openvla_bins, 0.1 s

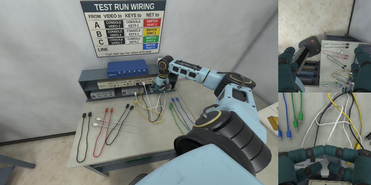R 141 -7 711, -2 69 72, -96 18 -20, 0, tips 19 -5 107, 19 5 107, -19 13 110, -19 -13 110. L -494 -19 121, 0 70 71, -22 -69 69, 112, tips 19 66 131, 19 -66 131, -19 -66 131, -19 66 131. Base. Head -38 45. Camera 647, 0 -71 -71

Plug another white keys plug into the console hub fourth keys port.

127 124 136 127 130 128 0 128 128 128 128 128 128 128 128 128 128 128 128 128 128 128 128 128 128 255 128 128 128 128 128 128 128 128 128 128 128 128 128 128 128 128 128
